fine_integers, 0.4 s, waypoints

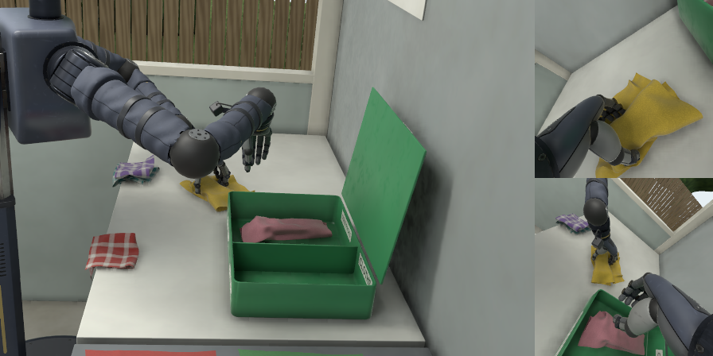R 484 -232 202, 0 0 -100, 46 89 0, 26, tips 15 26 124, 21 67 125, 4 67 125, -12 67 122, -28 69 109. L 510 22 22, 0 0 -100, -100 -3 0, 71, tips 15 -4 124, 21 -90 126, 4 -90 125, -13 -90 121, -28 -92 108. Base. Camera -294 -1586 832, 49 78 -39, 86 -50 8
48411,-23214,20171,7442,30495,50,2588,1512,2615,12398,2072,6692,12533,410,6713,12495,-1242,6732,12156,-2780,6936,10888,51001,2215,2154,22510,-21909,-56,7051,1503,-426,12449,2081,-8953,12551,358,-9002,12537,-1270,-9016,12129,-2766,-9181,10832,0,0,0

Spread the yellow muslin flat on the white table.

50046,-21064,19358,6272,30766,67,5169,1513,1321,12398,2072,7989,12534,410,8002,12495,-1242,8030,12157,-2733,8248,10902,51100,2202,4857,22507,-21913,-52,5487,1515,-1196,12450,2079,-8023,12553,362,-8099,12538,-1268,-8091,12129,-2743,-8261,10930,-9,0,3
